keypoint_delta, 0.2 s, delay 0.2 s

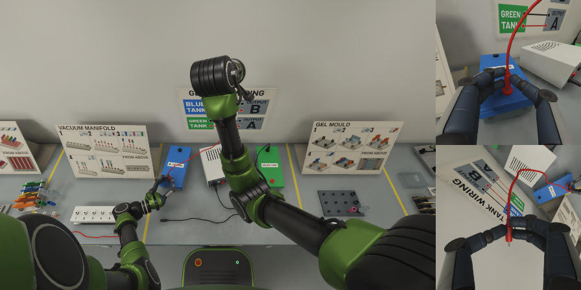R 23 443 478, -6 90 43, -64 29 -71, 3, tips 0 -10 127, 12 9 130, -12 11 131. L -230 874 365, 39 18 90, 91 8 -41, 5, tips 0 10 144, 12 -12 146, -12 -12 146. Base. Head 0 57. Camera 1829, 0 84 54, 100 0 0

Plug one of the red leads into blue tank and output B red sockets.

R500500500497501498503498504t500508495i500493496m500492495 L500510500496500502505501498t500470481i500527486m500526486 B500500500 E500500
